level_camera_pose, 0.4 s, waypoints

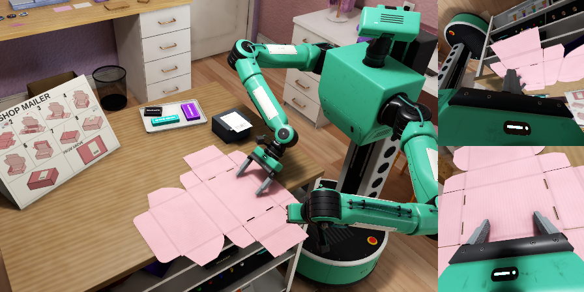R 137 985 981, -59 69 -41, -57 0 82, 100. L 255 890 738, -11 86 50, -99 -10 -5, 0. Base. Camera 1864, 2 64 77, 100 -3 0
R534746495441569459443500582100 L564722434489586550401490495000 B500500500

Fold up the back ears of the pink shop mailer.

R534750495442570459443500582100 L548732419476577559405494469000
